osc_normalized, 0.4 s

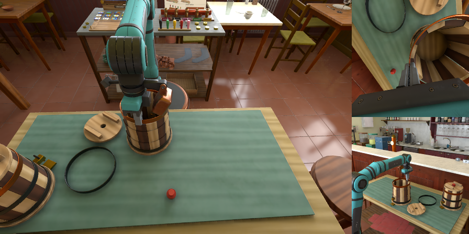R 709 269 228, 9 2 -100, -96 -26 -10, 1. Base. Camera 1002 485 661, -62 -18 -76, -32 95 3

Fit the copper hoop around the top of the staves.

[0.004, 0.001, -0.019, -0.015, 0.056, 0.000, 1.00, 0.000, 0.000, 0.000]
